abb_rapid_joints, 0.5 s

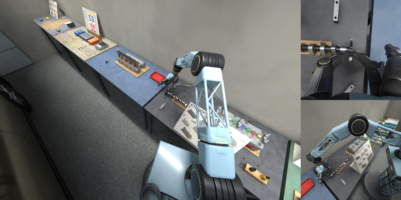R joints -15 65 7 66 9 67 -55, 764 314 83, -36 14 -92, 36 93 1, 1, tips 0 -14 175, 30 104 171, 0 11 178, -30 105 171. Torso joints 637. Base. Camera 8 229 938, 54 20 -82, 35 -94 0
MoveAbsJ [-15.0,65.4,7.3,65.7,8.7,66.6,-54.8], vmax, fine, tool0;
g_MoveTo 1.3;
Set_thumb [0.0,-13.6,175.1];
Set_index [30.3,104.4,171.5];
Set_middle [0.0,11.0,177.5];
Set_ring [-30.3,105.3,171.4];
Set_torso [637.2];
Set_base [0.0,0.0,0.0];

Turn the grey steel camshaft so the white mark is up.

MoveAbsJ [-22.0,56.9,1.7,80.9,3.8,46.7,-48.8], vmax, fine, tool0;
g_MoveTo 0.0;
Set_thumb [0.0,-2.5,170.4];
Set_index [30.3,95.6,176.0];
Set_middle [0.0,-8.2,168.6];
Set_ring [-30.3,97.8,174.9];
Set_base [-0.1,0.0,0.0];
